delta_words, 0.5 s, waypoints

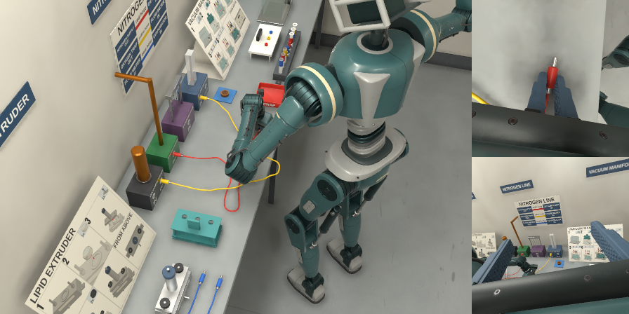R 507 839 1598, -100 7 4, 4 -3 100, 110. L 78 1482 1377, 16 94 29, 88 0 -48, 12. Base. Camera 1497, -1 77 64, 100 1 0

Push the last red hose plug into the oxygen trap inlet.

R away 1 L left 3 up 65 near 2 ccw 9 close 12 B500500500
